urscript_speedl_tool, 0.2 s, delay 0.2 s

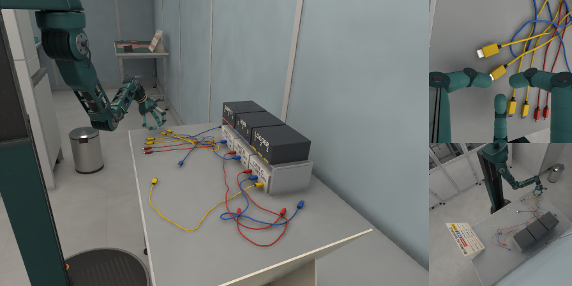R -251 558 1353, 53 81 -24, 2 -29 -96, 28, tips 0 -23 137, 19 11 137, -19 11 137. Base. Camera 596, 1 42 91, 100 -3 0

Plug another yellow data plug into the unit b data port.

speedl(in_tool([-0.002, -0.009, 0.089, -0.17, -0.07, 0.30]), a=5)
rq_move(206)
set_thumb([0.000, 0.000, 0.000])
set_index([0.000, 0.000, 0.000])
set_middle([0.000, 0.000, 0.000])
set_base([0.000, 0.000, 0.00])
